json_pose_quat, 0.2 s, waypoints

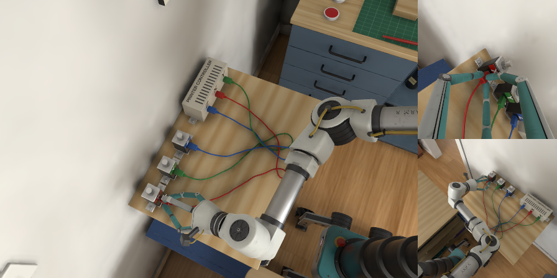R 694 127 40, 83 -6 -55, 22 -87 44, 10, tips 0 -16 198, 2 1 196, -14 5 198. Camera 453 226 931, 21 -33 -92, -92 -39 -7
{"arm": {"position": [0.694, 0.127, 0.040], "rotation": [0.146, 0.855, 0.205, 0.453], "gripper": 0.010, "thumb": [0.000, -0.016, 0.198], "index": [0.002, 0.001, 0.196], "middle": [-0.014, 0.005, 0.198]}}

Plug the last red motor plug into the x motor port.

{"arm": {"rotation": [0.148, 0.855, 0.203, 0.454], "gripper": 0.012, "thumb": [0.000, -0.017, 0.198], "index": [0.004, 0.001, 0.196], "middle": [-0.015, 0.005, 0.198]}}
